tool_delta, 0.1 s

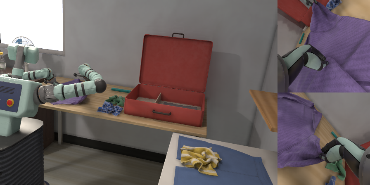R -347 621 1912, 0 100 1, 25 0 97, 0, tips 12 38 102, 17 45 105, 4 45 104. L -602 722 2003, 0 100 0, -98 0 -22, 0, tips 13 -38 102, 14 -50 105, 4 -47 104. Base. Camera 748, 2 31 95, 100 -8 0

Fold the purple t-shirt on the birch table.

R500500500t504521489i499482491m500492496 L501499501t503480489i503518492m500508496 B500500500
